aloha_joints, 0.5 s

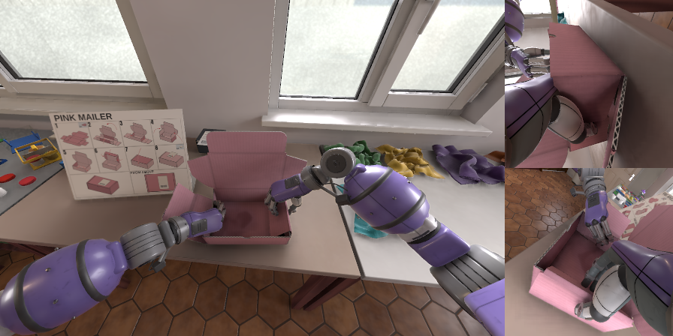R joints 64 38 -41 103 81 -77 -46, 455 -82 863, 1 5 -100, 2 100 5, 26, tips 15 18 124, 21 58 124, 4 60 125, -13 57 122. L joints 41 57 -50 122 17 -22 -37, 473 121 836, 84 0 -54, 0 100 0, 0, tips 14 -37 124, 20 -49 125, 4 -49 125, -13 -49 122. Torso joints 420. Base. Head 0 43. Camera 171 1 1307, 73 0 -68, 0 -100 0
[0.718, 0.988, -0.865, 2.130, 0.303, -0.393, -0.650, 0.00, 0.014, -0.037, 0.124, 0.020, -0.049, 0.125, 0.004, -0.049, 0.125, -0.013, -0.049, 0.122, 1.116, 0.656, -0.711, 1.791, 1.414, -1.351, -0.810, 0.27, 0.015, 0.018, 0.124, 0.021, 0.058, 0.124, 0.004, 0.060, 0.125, -0.013, 0.057, 0.122, 0.420, 0.000, 0.000, 0.000, 0.002, 0.752]

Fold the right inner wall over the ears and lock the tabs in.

[0.723, 0.983, -0.868, 2.119, 0.304, -0.391, -0.653, 0.00, 0.019, -0.069, 0.108, 0.019, -0.029, 0.114, 0.005, -0.040, 0.120, -0.012, -0.045, 0.120, 1.095, 0.649, -0.744, 1.737, 1.366, -1.339, -0.840, 0.18, 0.015, 0.018, 0.124, 0.021, 0.058, 0.125, 0.004, 0.058, 0.125, -0.012, 0.057, 0.121, 0.419, 0.000, 0.000, 0.000, 0.003, 0.752]
